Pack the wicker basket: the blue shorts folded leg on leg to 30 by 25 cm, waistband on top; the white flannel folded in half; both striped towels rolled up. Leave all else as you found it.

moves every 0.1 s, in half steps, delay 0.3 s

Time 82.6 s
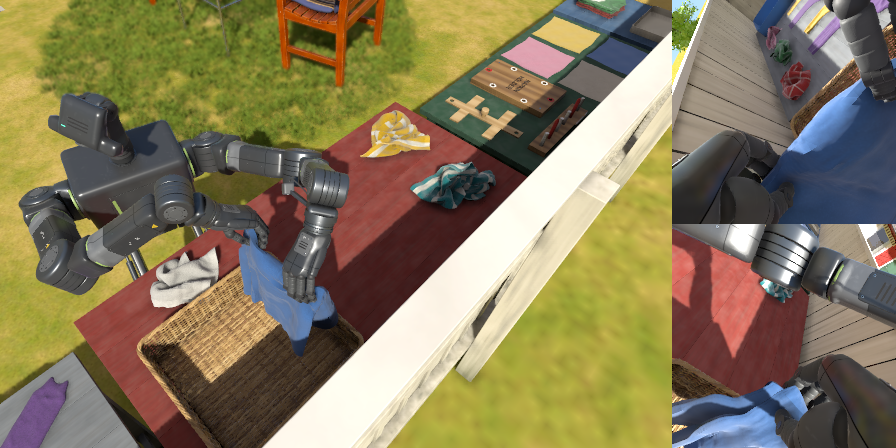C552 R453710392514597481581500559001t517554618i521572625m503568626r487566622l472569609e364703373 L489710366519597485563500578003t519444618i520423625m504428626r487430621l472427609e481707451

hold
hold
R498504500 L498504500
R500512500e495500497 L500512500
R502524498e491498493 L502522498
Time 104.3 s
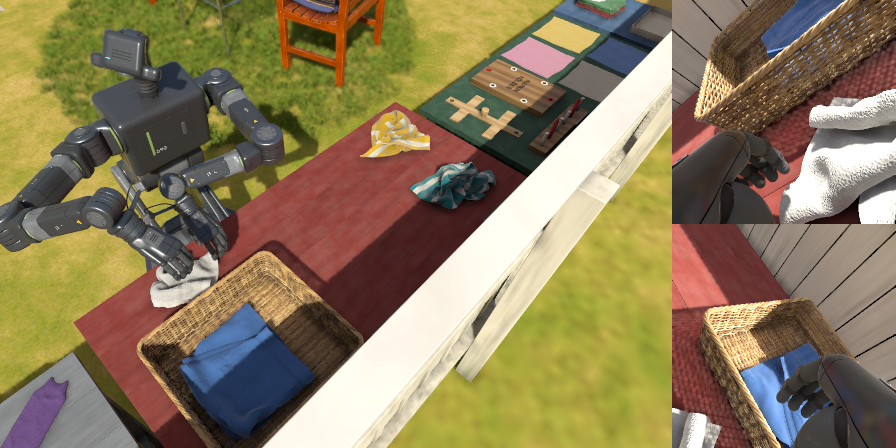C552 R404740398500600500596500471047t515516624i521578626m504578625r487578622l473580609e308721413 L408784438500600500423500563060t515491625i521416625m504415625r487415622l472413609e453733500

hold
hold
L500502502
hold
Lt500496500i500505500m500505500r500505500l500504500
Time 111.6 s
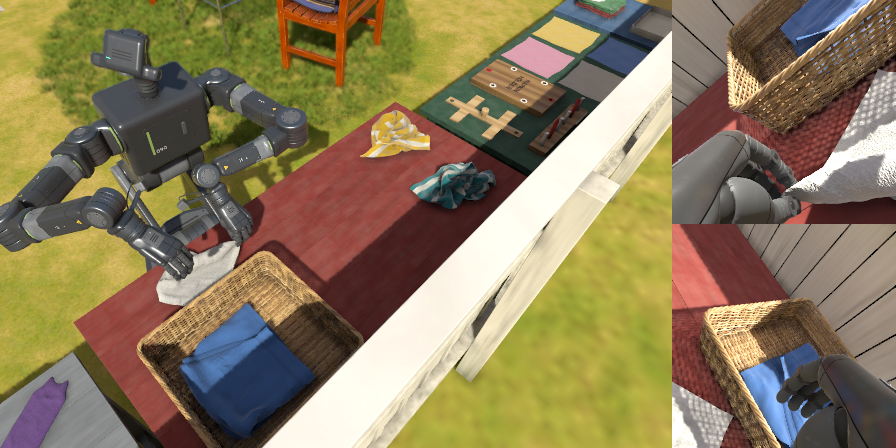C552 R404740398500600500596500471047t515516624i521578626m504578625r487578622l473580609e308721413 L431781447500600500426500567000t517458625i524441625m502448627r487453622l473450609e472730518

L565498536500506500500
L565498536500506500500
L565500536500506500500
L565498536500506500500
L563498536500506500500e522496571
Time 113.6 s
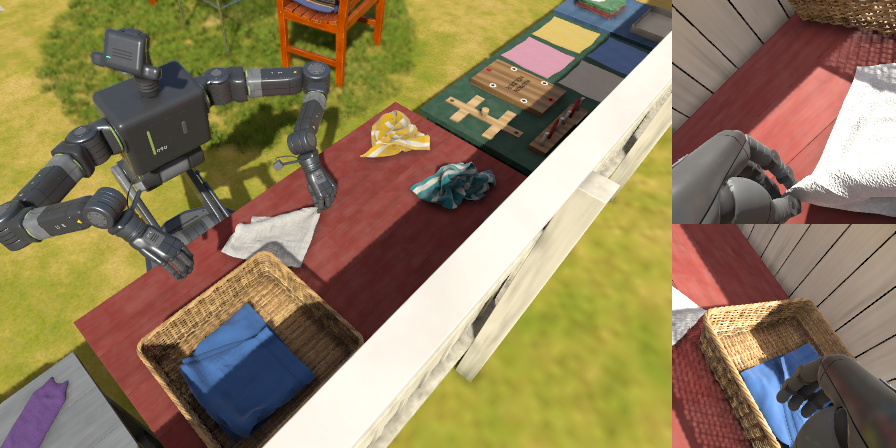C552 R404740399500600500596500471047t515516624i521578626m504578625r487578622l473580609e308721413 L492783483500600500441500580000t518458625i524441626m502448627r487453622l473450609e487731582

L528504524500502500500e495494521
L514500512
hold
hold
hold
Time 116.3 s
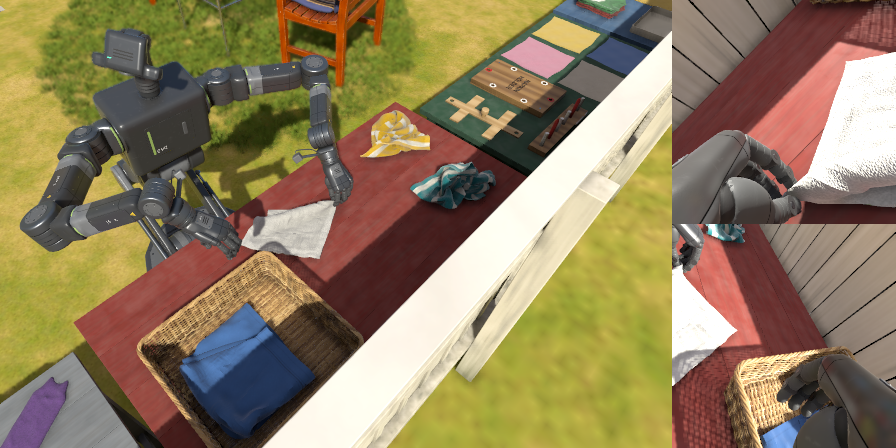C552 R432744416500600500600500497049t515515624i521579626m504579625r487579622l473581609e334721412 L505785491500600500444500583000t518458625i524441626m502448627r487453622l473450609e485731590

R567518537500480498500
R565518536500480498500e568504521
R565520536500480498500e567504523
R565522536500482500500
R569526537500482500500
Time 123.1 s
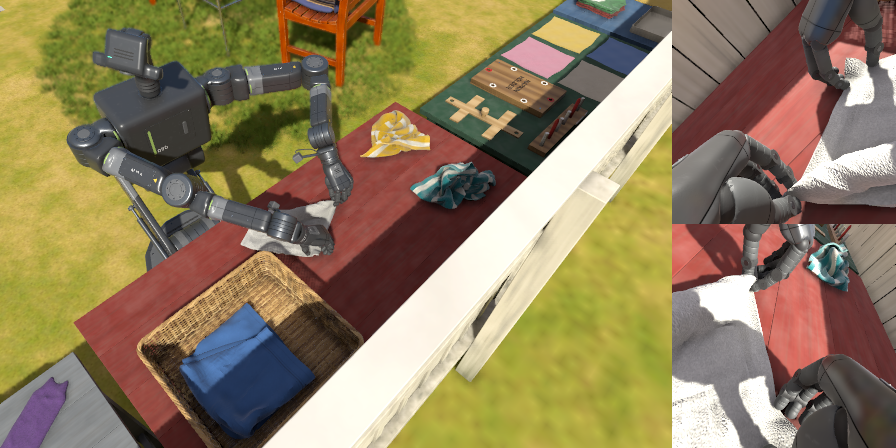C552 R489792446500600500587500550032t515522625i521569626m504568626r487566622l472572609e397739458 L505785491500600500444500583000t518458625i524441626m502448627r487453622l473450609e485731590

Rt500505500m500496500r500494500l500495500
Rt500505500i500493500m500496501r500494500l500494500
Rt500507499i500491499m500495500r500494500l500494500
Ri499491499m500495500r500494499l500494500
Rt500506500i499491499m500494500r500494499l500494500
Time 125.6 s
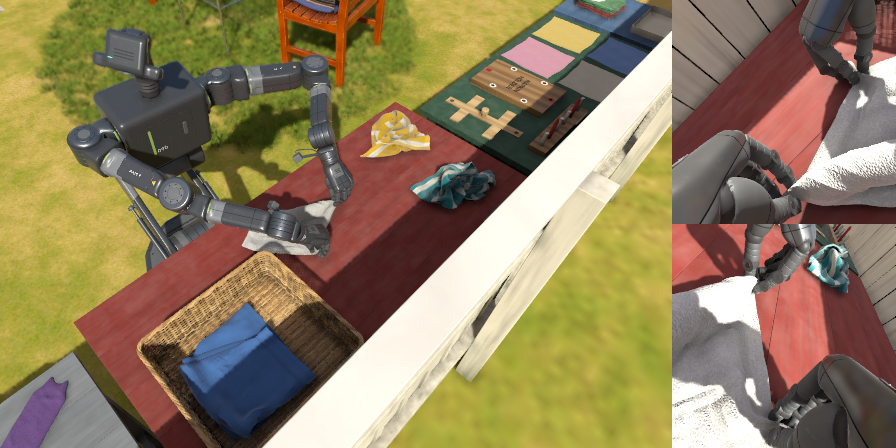C552 R489791447501600500587499550001t514537625i521554627m502552627r487548622l472549610e395740454 L505785491500600500444500583000t518458625i524441626m502448627r487453622l473450609e485731590

R492506499
R492506499
hold
hold
hold
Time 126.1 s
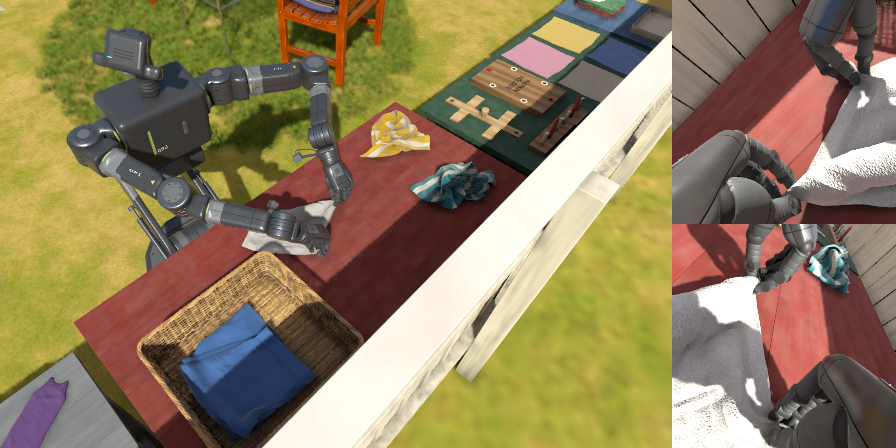C552 R488792447501600500587499550001t514537625i521554627m502552627r487548622l472549610e394740453 L505785491500600500444500583000t518458625i524441626m502448627r487453622l473450609e485731590

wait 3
R490488502498502502500 L496488503
R486472502498506502500e480490467 L496478503
R485460505500508500500e474480456 L494470503
R485454505500508500500e475472462 L492470503
R485454507500506500500e483472472 L493470505
R487456506500506500500 L495472505
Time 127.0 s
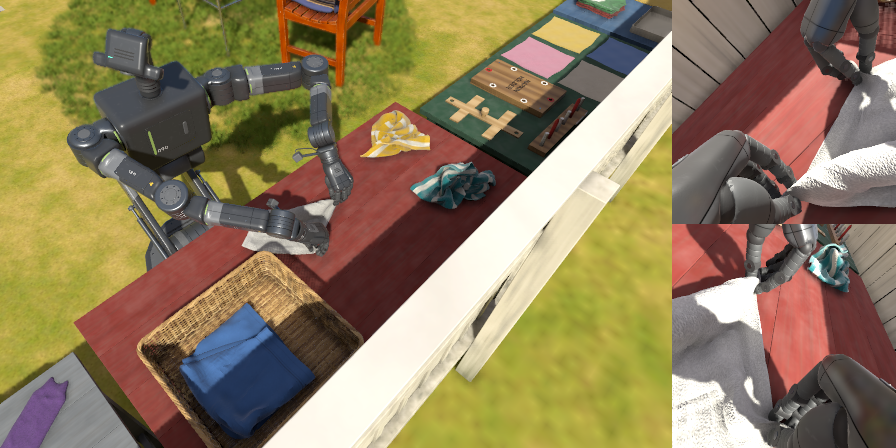C552 R488790447500600500587500549001t514537625i521554627m502552627r487548622l472549610e392740449 L504784491500600500444500583000t518458625i524441626m502448627r487453622l473450609e485730591

R490470504 L498480502
hold
hold
hold
hold
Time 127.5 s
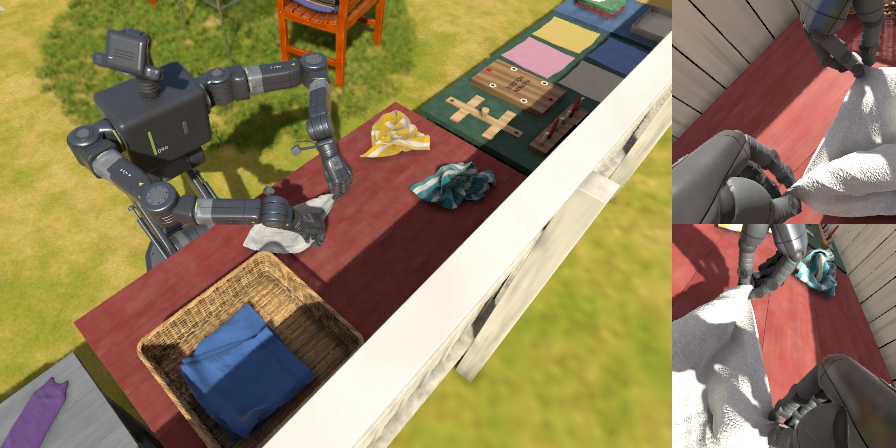C552 R485780449500600500590500544001t514537625i521554627m502552627r487548622l472549610e387734442 L504778492500600500444500583000t518458625i524441626m502448627r487453622l473450609e485729592

hold
R496498499
R493498497
hold
hold
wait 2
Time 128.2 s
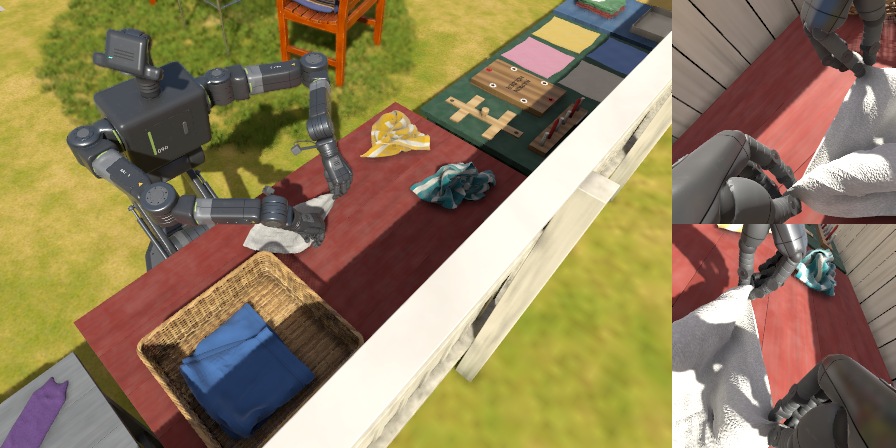C552 R485780448500600500590500544001t514537625i521554627m502552627r487548622l472549610e387734441 L504778492500600500444500583000t518458625i524441626m502448627r487453622l473450609e485729591

R490488502500504500500 L494490503500504500500
R483478505500506500500 L490480504500506500500
R471462509500510500500 L485466507500510498500
R462452515500512500500 L481456507500512498500
R456442518500514500500 L477448510500516500500
R453438520500516500500 L477444510500518500500
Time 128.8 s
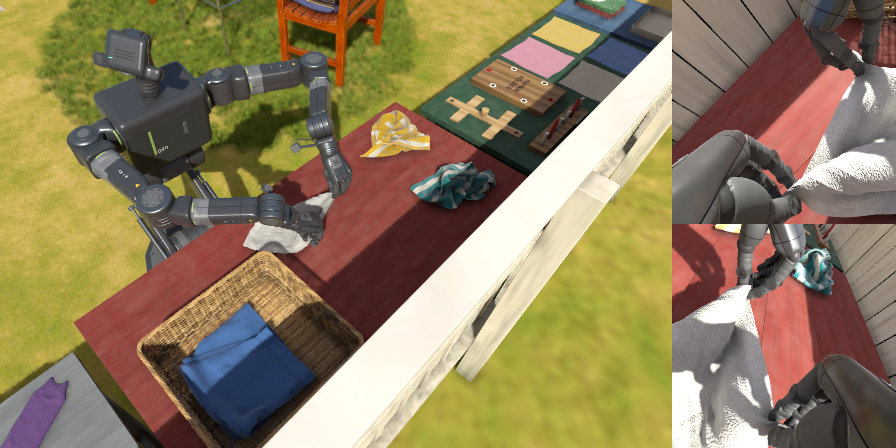C552 R483778449500600500591500542001t514537625i521554627m502552627r487548622l472549610e385734439 L503776492500600500446500584000t518458625i524441626m502448627r487453622l473450609e485728592

R453438520500516500500e460454468 L478444512500518500500
R453440520500516500500 L476444512502516500500
R455440522500516500500 L474444513502516500500
R453440522500516500500 L474442515500518500500
R455440524500516500500 L474444515498518500500
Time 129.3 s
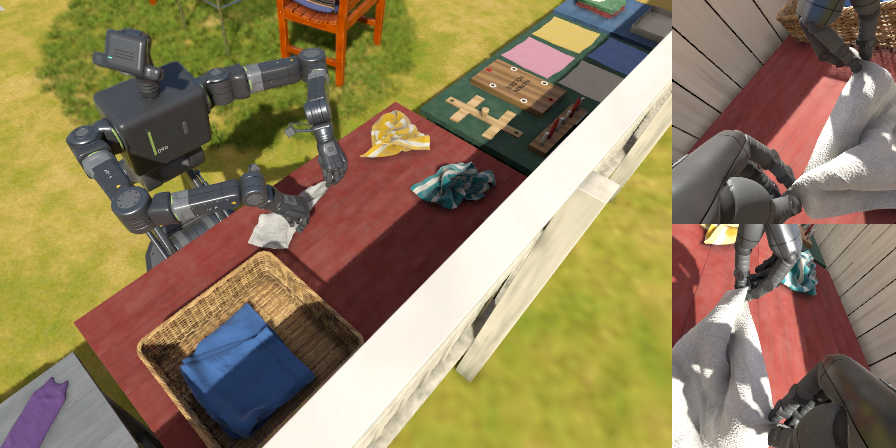C552 R473765453500600500595500531001t513537625i521554627m502552627r487548622l472549610e376726430 L498764494500600499458501591000t518457625i524441626m502449627r487453622l473450609e484726595

R453440524502514498500m503485493 L472442515498516500500
R454440526501512496500 L470444515496516499500e494484513
R453440524501512494500 L470444517494516499500
R454440526501512492500e466460492 L471442519492516499500
R452442528501512492500e464456494 L469442519492516499500
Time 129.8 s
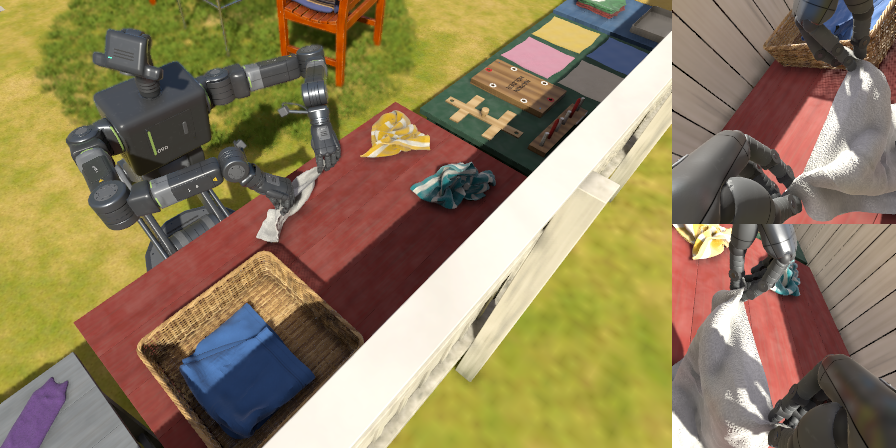C552 R463751458502600500598498518001t513537625i521554627m504553627r487548622l472549610e367716425 L492751498500600498470502595000t519457625i524441626m503449626r487453622l473450609e483724597

R452442528501510492500 L469442519491516497500
R452444528501510492500 L469442519491516497500
R454444528501510492500 L469444519492514499500
R458450525501510494500m500484491 L469448519492514499500
R465458520501508496500 L474456515494512499500
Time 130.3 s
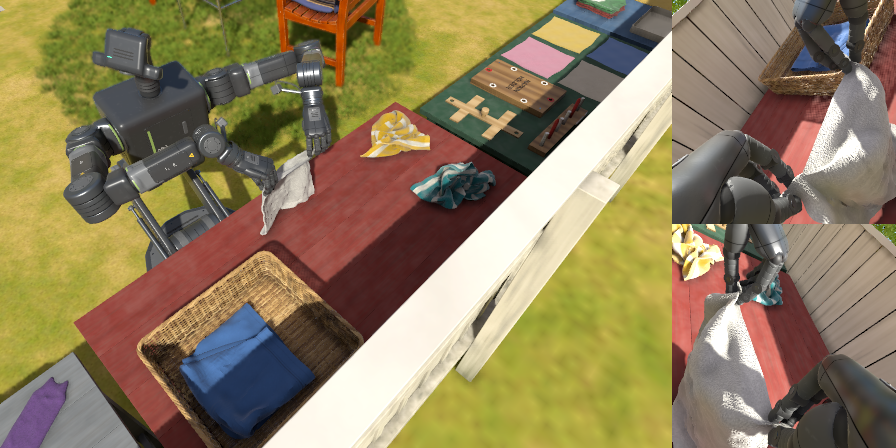C552 R453738465509600500599491509001t514537625i521554627m505553628r487547622l472549610e358706422 L485738502501600491484509598000t519457625i524440626m503449626r487453622l473450609e481721601

R474470515501506496500 L482468511496508499500
R485484509 L489482506
Lt501465480
hold
hold
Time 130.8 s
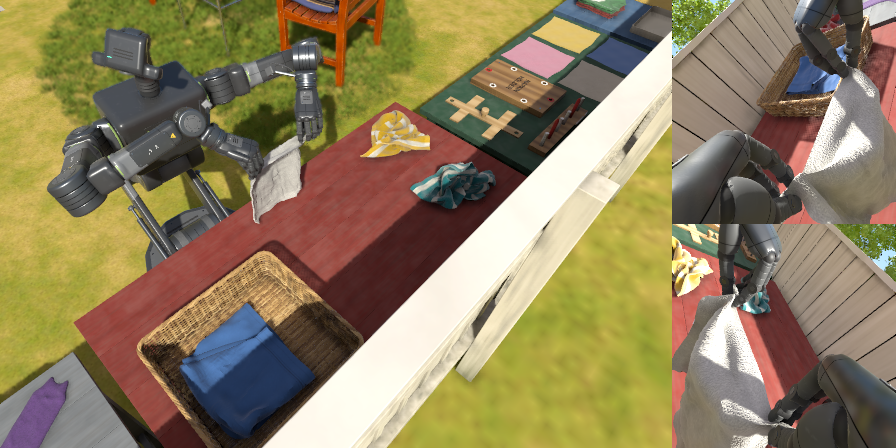C552 R445728470514599500599486502001t514537625i521554627m507553628r487547622l472549610e352700422 L480728505501599486493514599000t519457625i524440626m503450626r487453622l473450609e479721604

hold
hold
hold
hold
hold
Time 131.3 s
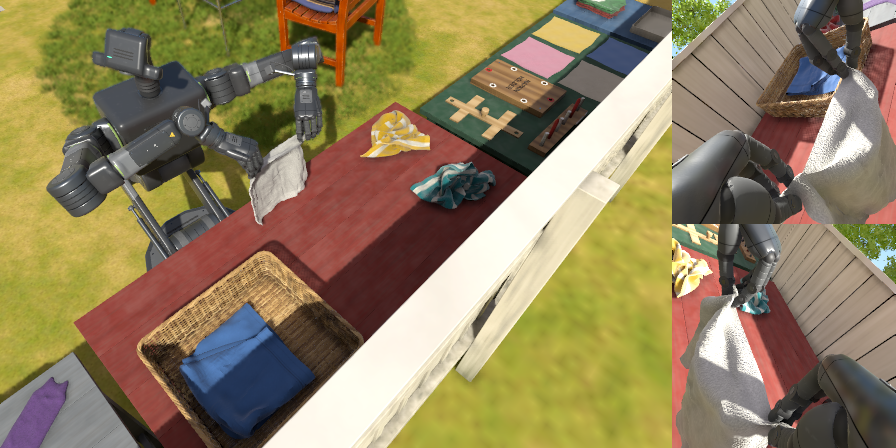C552 R445728470514599500599486502001t514537625i521554627m507553628r487547622l472549610e352700422 L480728505501599486493514599000t519457624i524440626m503450626r487453622l473450609e479720604

hold
hold
hold
hold
hold
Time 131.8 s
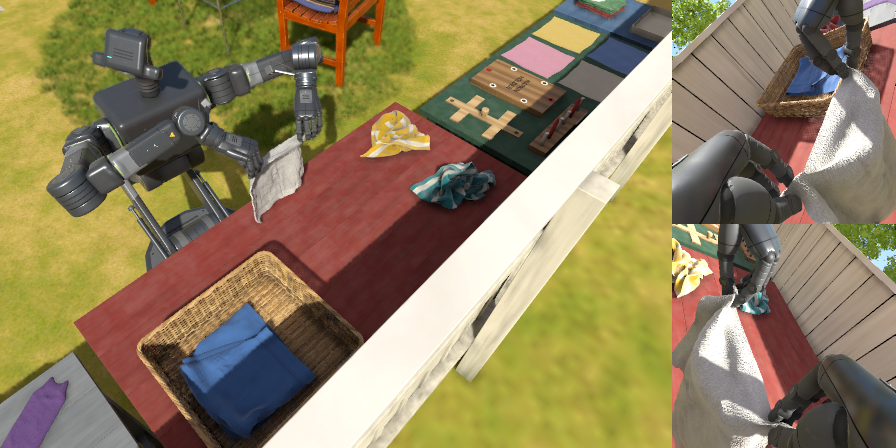C552 R445728470514599500599486502001t514537625i521554627m507553628r487547622l472549610e352700422 L480728505501599486493514599000t519457624i524440626m503450626r487453622l473450609e479720604

hold
hold
hold
hold
hold
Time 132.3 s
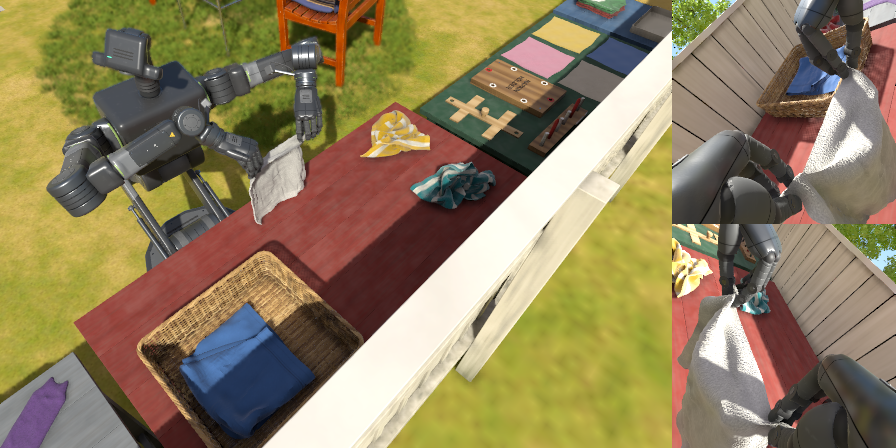C552 R445728470514599500599486502001t514537625i521554627m507553628r487547622l472549610e352700422 L480728505501599486493514599000t519457624i524440626m503450626r487453622l473450609e479720604

hold
hold
hold
hold
hold
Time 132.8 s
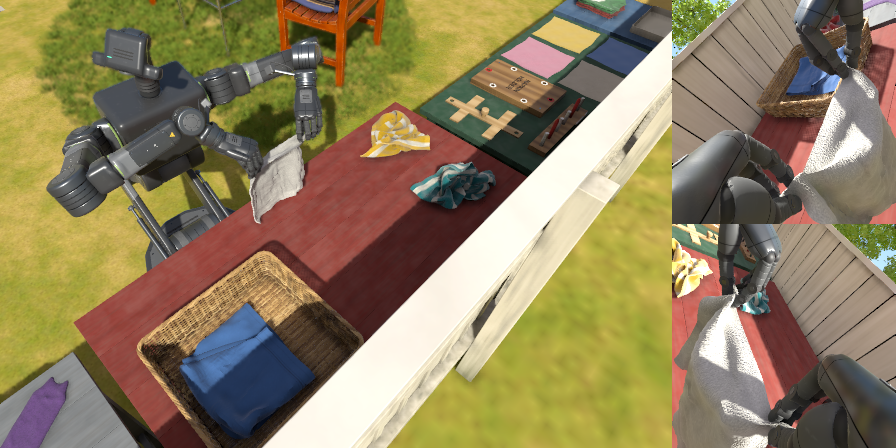C552 R445728470514599500599486502001t514537625i521554627m507553628r487547622l472549610e352700422 L480728505501599486493514599000t519457624i524440626m503450626r487453622l473450609e479720604

hold
hold
hold
hold
hold
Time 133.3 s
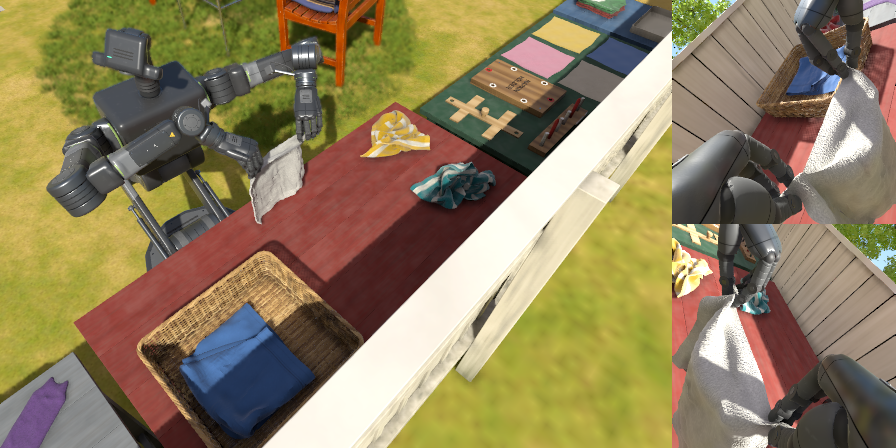C552 R445728470514599500599486502001t514537625i521554627m507553628r487547622l472549610e352700422 L480728505501599486493514599000t519457624i524440626m503450626r487453622l473450609e479720604

hold
hold
hold
hold
hold
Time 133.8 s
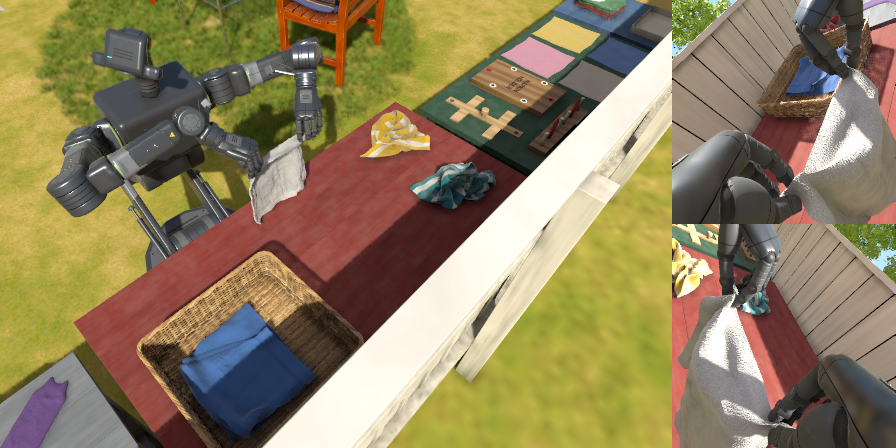C552 R445728470514599500599486502001t514537625i521554627m507553628r487547622l472549610e352700422 L480728505501599486493514599000t519457624i524440626m503450626r487453622l473450609e479720604

hold
hold
hold
hold
hold
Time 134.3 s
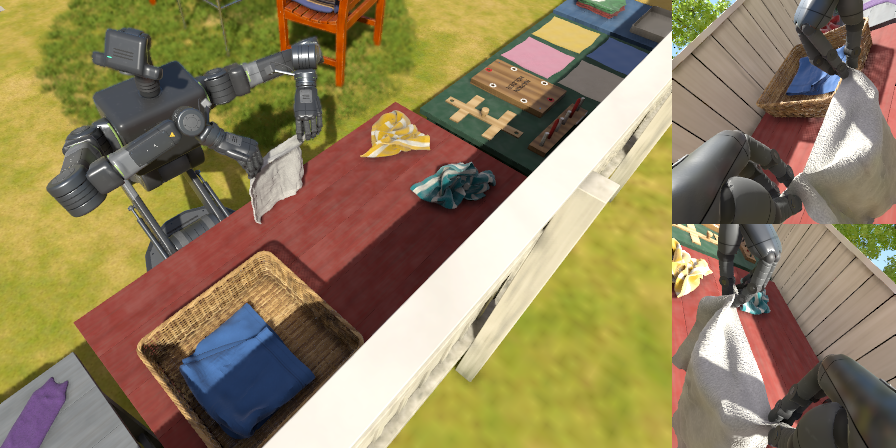C552 R445728470514599500599486502001t514537625i521554627m507553628r487547622l472549610e352700422 L480728505501599486493514599000t519457624i524440626m503450626r487453622l473450609e479720604

hold
hold
hold
hold
hold
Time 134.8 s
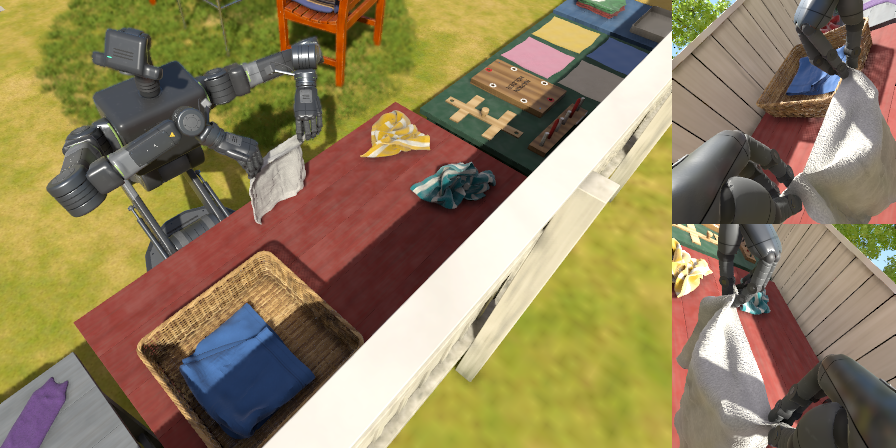C552 R445728470514599500599486502001t514537625i521554627m507553628r487547622l472549610e352700422 L480728505501599486493514599000t519457624i524440626m503450626r487453622l473450609e479720604

hold
hold
hold
hold
R496506499 L498506500
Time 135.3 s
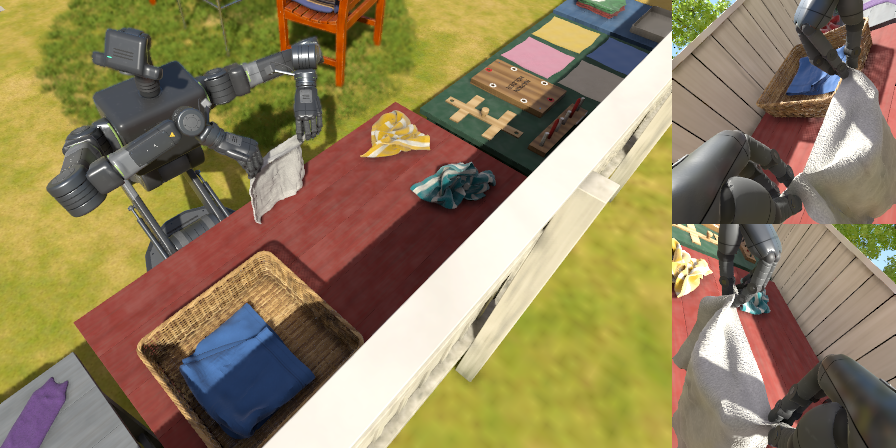C552 R445728470514599500599486502001t514537625i521554627m507553628r487547622l472549610e352700422 L480728505501599486493514599000t519457624i524440626m503450626r487453622l473450609e479720604

R496514499 L498516498
R497530496 L500530498
R501538496 L501540496
R505546493 L505544493
R509544490 L507544491
R512542486500500502500e505520495 L512540488502500500500
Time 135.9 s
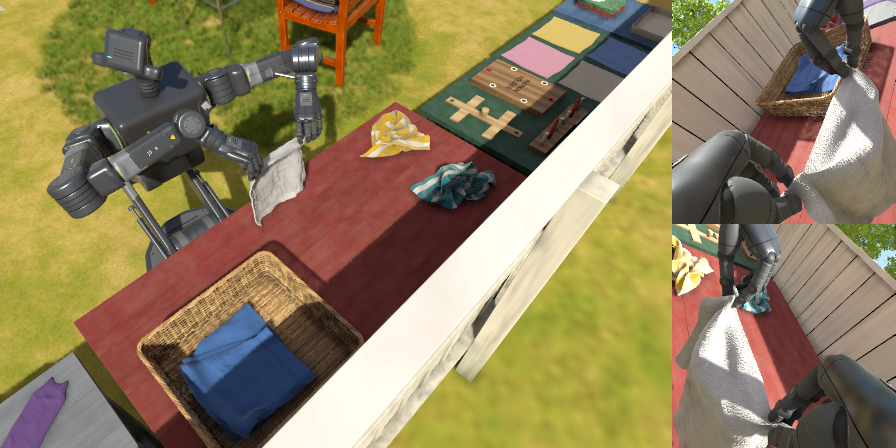C552 R445731470514599500599486502001t514537625i521554627m507553628r487547622l472549610e352701421 L480731505501599486493514599000t519457624i524440626m503450626r487453622l473450609e479721605

R515538481e508514499 L515538483
R520538476e510518498 L522536476502500500500
R524538472500500502500 L524538472
R527534469 L527534469502500500500
R529532469498500502500 L529534469
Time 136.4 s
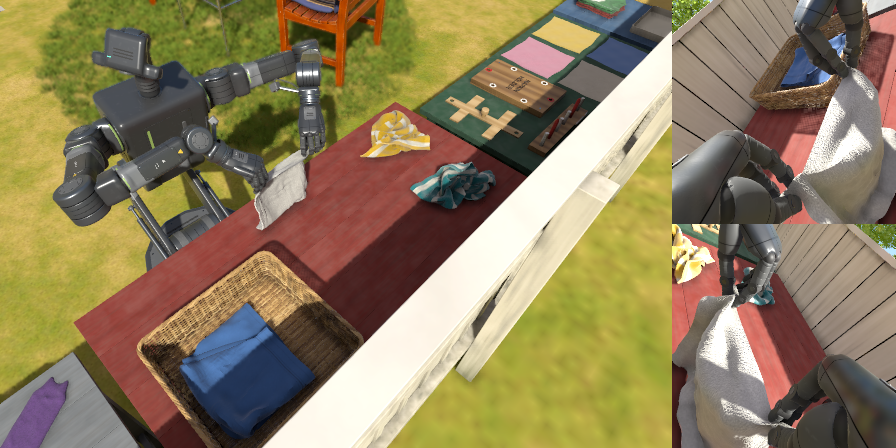C552 R448741467513599500599487502001t514537625i521554627m507553628r487547622l472549610e353706420 L483741502501599487493513599000t519457624i524440626m503450626r487453622l473450609e479724605

R529532469 L531532468502500500500e511496472
R529532469498500502500 L529532469502500500500
R527534469 L528532471502500500500
R526536471500500502500 L526536471502500500500
R524536472 L526536473502500500500
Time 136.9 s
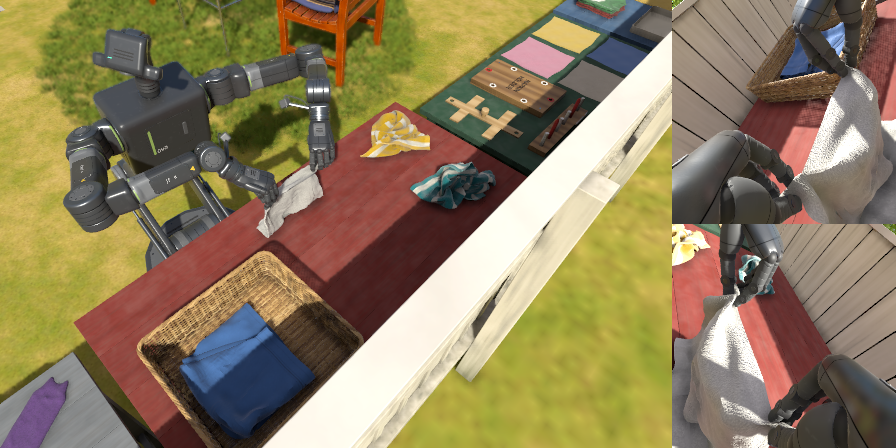C552 R455750460511599500599489502001t514537625i521554627m507553628r487547622l472549610e357712420 L490751495500599488493512599000t519457624i524440626m503450626r487453622l473450609e482725599

R524536474500500502500 L524536474
R524536474 L522536476504500499500
R522536476500500502500 L522536476
R522536474 L524536474
R524538474498500502500 L524536474502500498500
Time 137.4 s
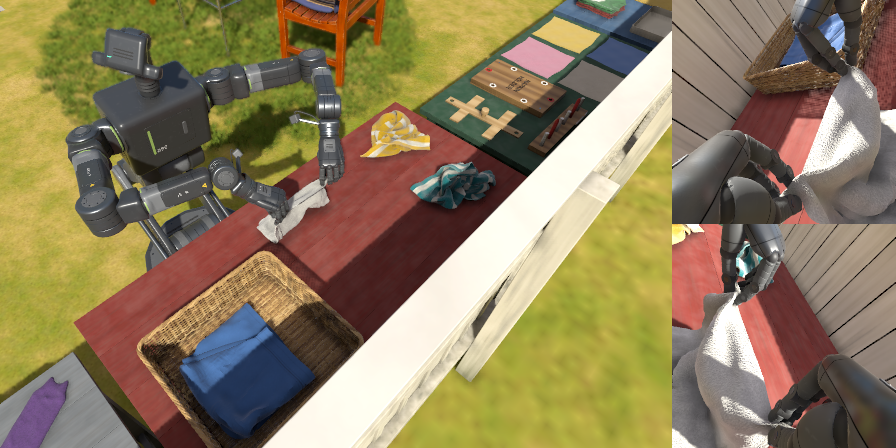C552 R463760453509600500600491502001t514537625i521554627m507553628r487547622l472549610e362719421 L497760488500600490493510599000t519457624i524440626m503450626r487453622l473450609e485726591

R524538474498500502500 L524536474
R524536474 L524536476502500500500
R524534474500502502500e522518512 L524536474502500500500
R524534474e525516514 L524532474504500499500
R526532471500500502500 L526532473
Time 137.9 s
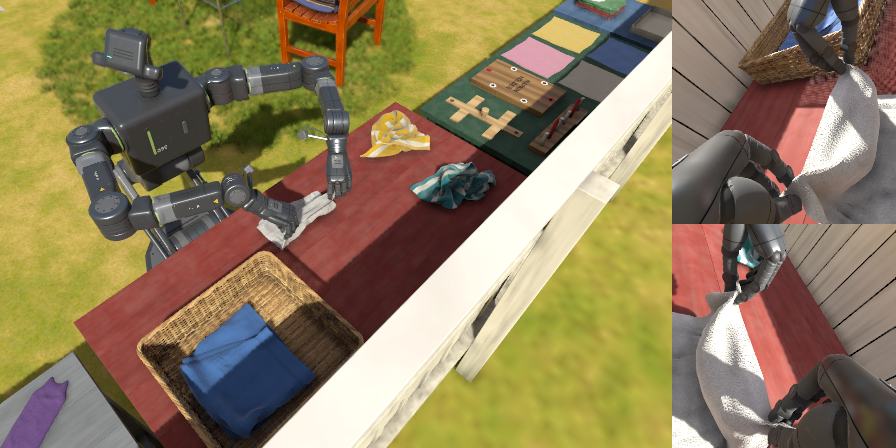C552 R468769447507600500600493502001t514537625i521554627m507553628r487547622l472549610e365724423 L503769482500600492493508599000t519457624i524440626m503450626r487453622l473450609e486728586

R526530471498500502500 L528530471
R528528471 L528530471502500500500e505506457
R528528471499502504500 L528526471504500499500
R529526469 L530524471
R529524467501504504500 L529524467504500499500
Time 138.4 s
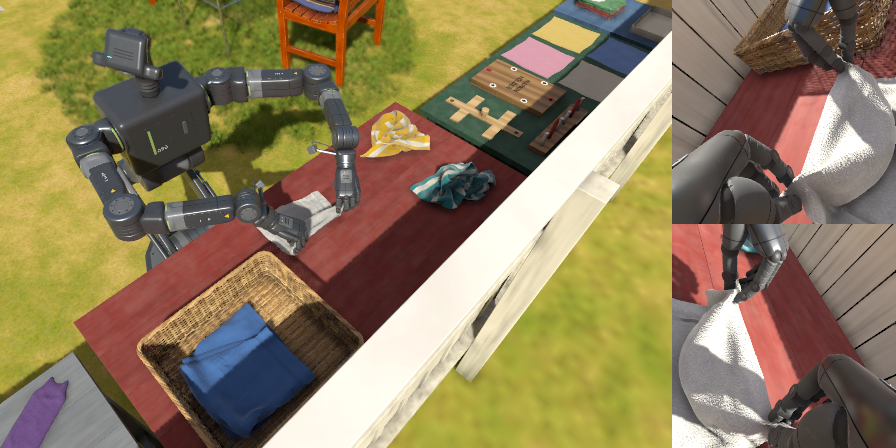C552 R475777441505600500600495502001t514537625i521554627m507553628r487547622l472549610e371729426 L510778476500600494493506600000t519457624i524440626m503450626r487453622l473450609e488731577

R529524467 L529524469
R531522466498502502500 L529524467504500499500
R531522468498502502500 L531522468
R530520471498502502500 L529520469504500499500
R522514476 L522512476
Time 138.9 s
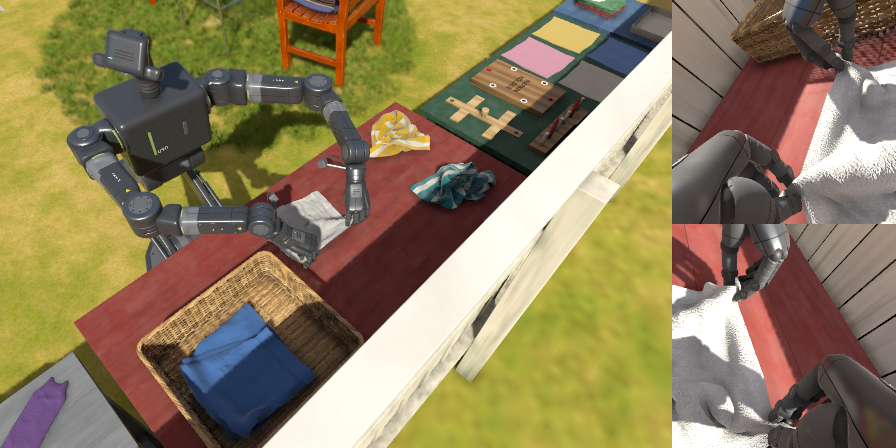C552 R483784433502600500600498500001t514537625i521554627m507553628r487547622l472549610e379734433 L517785468499600497493503600000t519457624i524440626m503450626r487453622l473450609e488734565

R511510482498502502500 L513508484
R503504491 L507502493
hold
L498496500
hold
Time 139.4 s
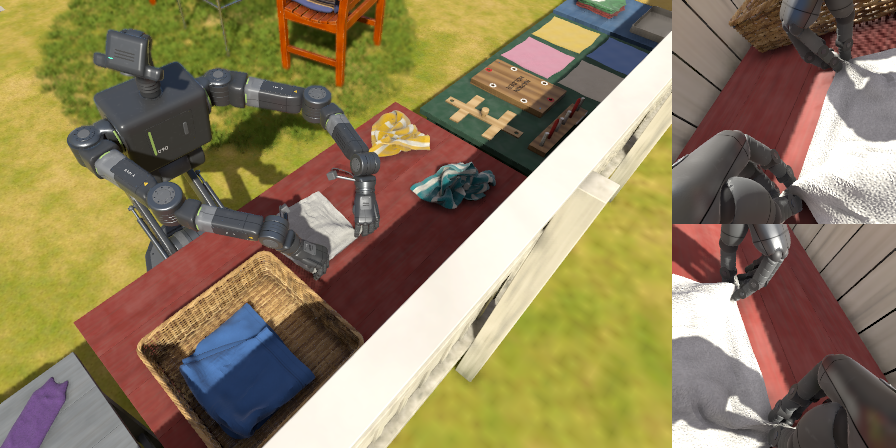C552 R490789427500600500600500499001t514537625i521554627m507553628r487547622l472549610e390737446 L524789462499600499493500600000t519457625i524440626m503450626r487453622l473450609e487736554

hold
R494496501t505535483i498479491m498488493r500503500l499503501 Lt500470484i496517493m502507495r500496500l498497501
Rt503510495i500500499m498506498r499514502l497514503 Lt498495496i497500499m501490500r499486502l496485503
R494494501t502481500i500525501m498526499r499532502l498530502 L498496500t496526501i499481500m500473501r499469502l497472502
Rt502469500i500530499m500529500r500532500l501531499 Lt496537501i498476500m501471500r500469500l502473500
Rt501466500i499525498m500521499r501520498l502521497 Lt497538500i498476499m501477498r501481498l503479497
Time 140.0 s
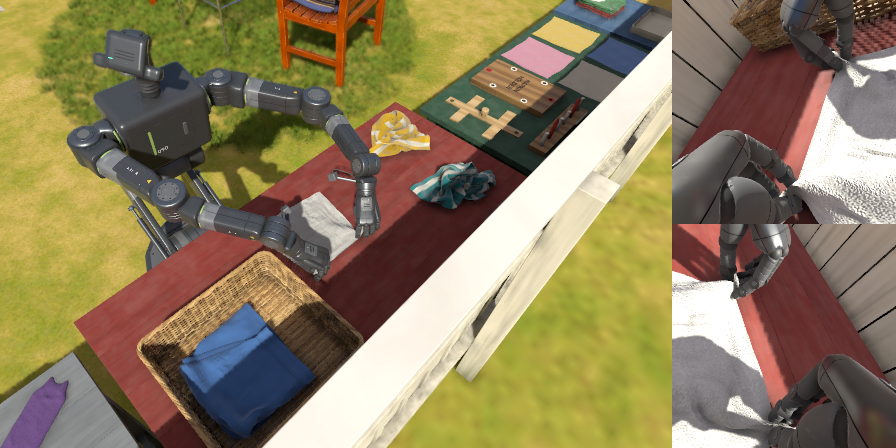C552 R490790426500600500600500498002t513537625i521554627m505554628r487549622l471551610e392737448 L525790461499600499493501600000t519456624i523439626m503449626r487450622l472448610e487737553

Rt500483499i500514498m500512498r501509498l502510498 Lt499518499i499489499m501486498r501491498l502488498
Rt500495499i500505499m500505498r501506499l502507498 Li500497499m500493499r501494499l501492498
L496496501i500501500m500497500
Rt500501500 Lt500499500
Rl499504499
